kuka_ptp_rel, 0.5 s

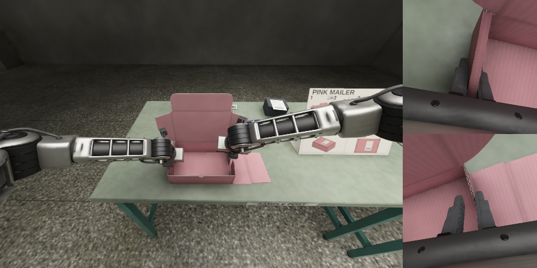R joints 90 29 -117 106 -131 65 -80, 495 -115 86, 50 -5 -86, -12 -99 -1, 18. L joints 70 34 -102 99 -142 64 -97, 498 122 27, 49 0 -87, -1 -100 0, 9. Torso joints 448. Base. Head 0 43. Camera 122 0 527, 73 0 -68, 0 -100 0

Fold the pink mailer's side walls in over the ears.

R: PTP_REL {A1 6.49, A2 27.04, A3 -3.77, A4 5.40, A5 7.77, A6 -21.85, A7 -23.83}
R: GRIP(0.2)
L: PTP_REL {A1 -0.01, A2 0.84, A3 0.44, A4 0.47, A5 0.42, A6 -0.80, A7 0.16}
L: GRIP(0.3)
SET_torso({t1 -1.9})
